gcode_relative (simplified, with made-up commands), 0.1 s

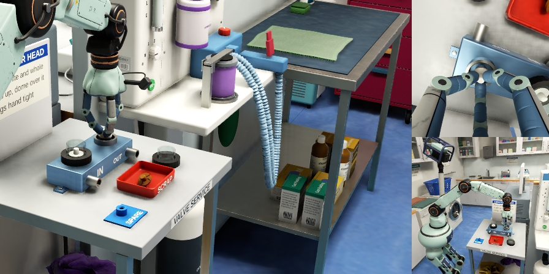R 611 -27 977, 0 0 -100, -95 33 0, 7, tips 0 -11 146, 11 6 146, -9 6 146. Camera -712 -575 1603, 89 21 -41, 26 -97 6

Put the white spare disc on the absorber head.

G91 G1 X0.0 Y0.0 Z0.0 A0.0 B0.0 C0.0 S0.0
M100 (thumb) 0.0 -2.7 1.2
M100 (index) 3.0 1.5 2.0
M100 (middle) -3.3 1.4 1.8
